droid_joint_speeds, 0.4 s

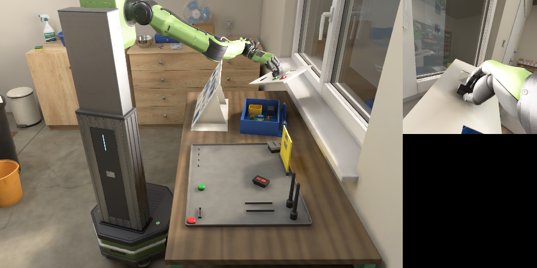R joints -5 65 81 -99 132, 320 -734 286, 8 -61 -79, -65 -63 42, 13, tips 15 32 124, 23 60 126, 6 60 125, -10 43 56. Torso joints 826. Base. Camera -1288 -873 825, 82 28 -49, 31 -95 -2

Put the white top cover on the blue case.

[0.14, -0.08, -0.19, -0.01, 0.03, 1.00, 0.000, 0.000, 0.000, 0.000, 0.000, 0.000, 0.000, 0.000, 0.000, 0.000, 0.000, 0.000, 0.000, 0.000, 0.000, 0.002]
